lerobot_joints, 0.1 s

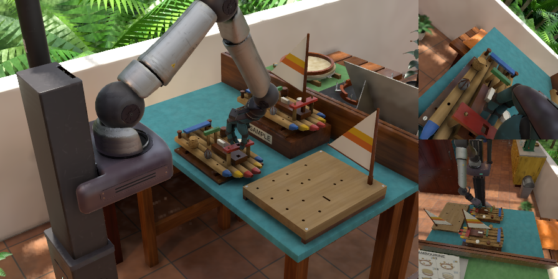R joints 1 56 1 94 -125 -45 43, 510 106 113, 1 -2 -100, -1 100 -2, 21, tips 15 27 124, 24 64 125, 6 64 125, -10 43 56, -22 42 51. Torso joints 820. Base. Camera -421 -1022 986, 51 70 -50, 80 -60 -3
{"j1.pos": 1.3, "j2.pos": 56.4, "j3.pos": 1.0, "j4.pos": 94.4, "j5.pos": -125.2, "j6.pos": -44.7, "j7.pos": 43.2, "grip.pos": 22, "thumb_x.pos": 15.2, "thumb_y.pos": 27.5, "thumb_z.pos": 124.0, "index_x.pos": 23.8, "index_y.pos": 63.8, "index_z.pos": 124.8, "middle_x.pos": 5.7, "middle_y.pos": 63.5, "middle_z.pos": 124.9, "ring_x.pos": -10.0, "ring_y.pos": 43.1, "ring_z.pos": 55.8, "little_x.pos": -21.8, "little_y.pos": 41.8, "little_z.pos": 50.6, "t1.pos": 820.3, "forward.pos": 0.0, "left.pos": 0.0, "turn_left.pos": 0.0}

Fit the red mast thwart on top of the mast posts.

{"j1.pos": 1.4, "j2.pos": 57.2, "j3.pos": 1.2, "j4.pos": 94.2, "j5.pos": -124.9, "j6.pos": -44.2, "j7.pos": 42.6, "grip.pos": 7, "thumb_x.pos": 16.7, "thumb_y.pos": 40.9, "thumb_z.pos": 120.8, "index_x.pos": 22.9, "index_y.pos": 56.9, "index_z.pos": 123.3, "middle_x.pos": 5.5, "middle_y.pos": 56.8, "middle_z.pos": 122.2, "ring_x.pos": -10.1, "ring_y.pos": 43.4, "ring_z.pos": 55.6, "little_x.pos": -21.4, "little_y.pos": 41.8, "little_z.pos": 50.5, "t1.pos": 820.2, "forward.pos": 0.0, "left.pos": 0.0, "turn_left.pos": 0.0}
